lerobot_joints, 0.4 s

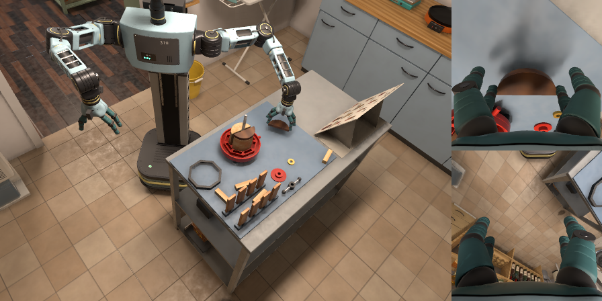R joints 114 23 -102 67 -69 97 133, 556 -135 340, 0 0 -100, 0 100 0, 112, tips 19 -66 131, 19 66 131, -19 66 131, -19 -66 131. L joints 91 126 -112 98 -91 66 46, 190 623 70, 7 -2 -100, 27 96 0, 112, tips 19 72 127, 19 -72 128, -19 -60 132, -19 60 132. Torso joints 723. Base. Camera 1322 298 1285, -60 4 -80, -6 99 9
{"right_j1.pos": 114.3, "right_j2.pos": 23.1, "right_j3.pos": -101.6, "right_j4.pos": 66.7, "right_j5.pos": -69.0, "right_j6.pos": 97.2, "right_j7.pos": 132.8, "right_grip.pos": 100, "right_thumb_x.pos": 18.6, "right_thumb_y.pos": -65.8, "right_thumb_z.pos": 131.2, "right_index_x.pos": 18.6, "right_index_y.pos": 65.7, "right_index_z.pos": 131.2, "right_middle_x.pos": -18.6, "right_middle_y.pos": 65.7, "right_middle_z.pos": 131.2, "right_ring_x.pos": -18.6, "right_ring_y.pos": -65.7, "right_ring_z.pos": 131.2, "left_j1.pos": 91.1, "left_j2.pos": 126.0, "left_j3.pos": -111.8, "left_j4.pos": 98.0, "left_j5.pos": -90.7, "left_j6.pos": 66.3, "left_j7.pos": 46.2, "left_grip.pos": 100, "left_thumb_x.pos": 18.8, "left_thumb_y.pos": 72.1, "left_thumb_z.pos": 127.5, "left_index_x.pos": 18.6, "left_index_y.pos": -71.7, "left_index_z.pos": 128.0, "left_middle_x.pos": -18.6, "left_middle_y.pos": -59.6, "left_middle_z.pos": 132.3, "left_ring_x.pos": -18.6, "left_ring_y.pos": 59.6, "left_ring_z.pos": 132.3, "t1.pos": 723.4, "forward.pos": 0.0, "left.pos": 0.0, "turn_left.pos": 0.0}

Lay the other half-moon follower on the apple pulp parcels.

{"right_j1.pos": 114.1, "right_j2.pos": 23.0, "right_j3.pos": -101.6, "right_j4.pos": 66.2, "right_j5.pos": -69.0, "right_j6.pos": 97.2, "right_j7.pos": 132.4, "right_grip.pos": 100, "right_thumb_x.pos": 18.6, "right_thumb_y.pos": -65.8, "right_thumb_z.pos": 131.2, "right_index_x.pos": 18.6, "right_index_y.pos": 65.7, "right_index_z.pos": 131.2, "right_middle_x.pos": -18.6, "right_middle_y.pos": 65.7, "right_middle_z.pos": 131.2, "right_ring_x.pos": -18.6, "right_ring_y.pos": -65.7, "right_ring_z.pos": 131.2, "left_j1.pos": 91.0, "left_j2.pos": 125.8, "left_j3.pos": -111.7, "left_j4.pos": 98.1, "left_j5.pos": -90.9, "left_j6.pos": 66.4, "left_j7.pos": 46.5, "left_grip.pos": 100, "left_thumb_x.pos": 18.8, "left_thumb_y.pos": 72.6, "left_thumb_z.pos": 127.8, "left_index_x.pos": 18.6, "left_index_y.pos": -71.9, "left_index_z.pos": 128.0, "left_middle_x.pos": -18.6, "left_middle_y.pos": -42.9, "left_middle_z.pos": 135.5, "left_ring_x.pos": -18.6, "left_ring_y.pos": 42.9, "left_ring_z.pos": 135.5, "t1.pos": 723.4, "forward.pos": 1.5, "left.pos": -1.2, "turn_left.pos": 0.1}
